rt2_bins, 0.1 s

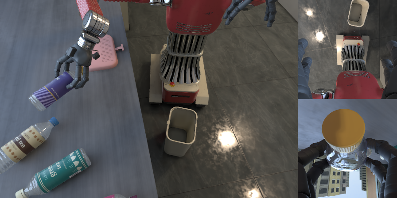R 709 -563 864, 50 -49 -71, 66 75 -6, 55, tips 19 -35 146, 18 36 146, -18 33 146, -18 -36 146. L 538 86 1044, 0 0 -100, 0 -100 0, 126, tips 18 74 147, 18 -74 147, -18 -74 147, -18 74 147. Camera 1195 -260 1479, -56 1 -83, -3 100 3

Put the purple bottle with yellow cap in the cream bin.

0 124 144 130 124 136 150 173 128 128 128 128 128 128 128 128 128 128 128 128 128 128 128 128 128 128 0 128 128 128 128 128 128 128 128 128 128 128 128
